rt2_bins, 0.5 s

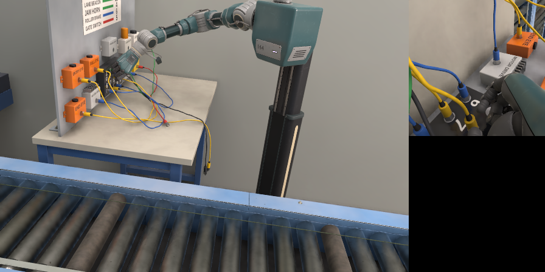R 487 -533 977, 38 -64 -67, 64 70 -31, 10, tips 17 29 106, 18 65 108, 6 43 74, -10 40 66, -21 39 60. Base. Camera 1139 989 1486, -56 -71 -43, -81 58 9

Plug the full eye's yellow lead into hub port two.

0 129 125 122 128 128 128 228 128 128 128 128 128 128 128 128 128 128 128 128 128 128 128 128 128 128
